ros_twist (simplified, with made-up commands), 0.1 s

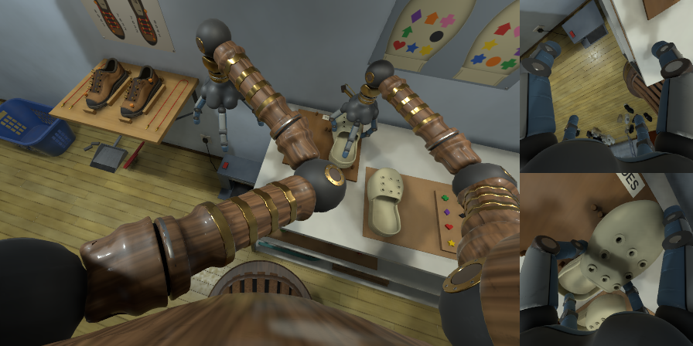R 738 -352 95, 0 0 -100, -26 -97 0, 92, tips 0 -55 178, 124 0 173, 0 56 178, -126 0 173. L 634 126 258, 0 0 -100, 0 -100 0, 195, tips 0 110 179, 110 0 179, 0 -110 179, -110 0 179. Base. Camera 103 -1 856, 48 2 -88, 4 -100 0

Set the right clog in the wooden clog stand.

right_twist: {linear: {x: 0.002, y: 0.000, z: -0.044}, angular: {x: 0.00, y: 0.00, z: 0.00}}
right_gripper: {position: 0.077}
right_thumb: {thumb_x: 0.000, thumb_y: 0.000, thumb_z: 0.000}
right_index: {index_x: 0.000, index_y: 0.000, index_z: 0.000}
right_middle: {middle_x: 0.000, middle_y: 0.000, middle_z: 0.000}
right_ring: {ring_x: 0.000, ring_y: 0.000, ring_z: 0.000}
left_twist: {linear: {x: 0.000, y: 0.000, z: 0.000}, angular: {x: 0.00, y: 0.00, z: 0.00}}
left_gripper: {position: 0.195}
left_thumb: {thumb_x: 0.000, thumb_y: 0.000, thumb_z: 0.000}
left_index: {index_x: 0.000, index_y: 0.000, index_z: 0.000}
left_middle: {middle_x: 0.000, middle_y: 0.000, middle_z: 0.000}
left_ring: {ring_x: 0.000, ring_y: 0.000, ring_z: 0.000}
cmd_vel: {linear: {x: 0.000, y: 0.000}, angular: {z: 0.00}}
